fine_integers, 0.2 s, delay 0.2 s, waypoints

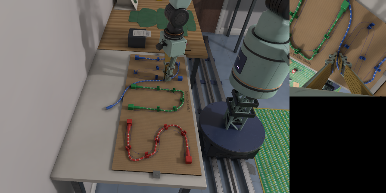R 566 180 23, 0 0 -100, 42 -91 0, 6. Camera 677 1102 757, 0 -72 -70, -100 -4 4
56615,18041,2274,-30688,-6722,11,617

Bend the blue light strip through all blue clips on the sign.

56599,18089,3064,-30616,-6941,-8,0
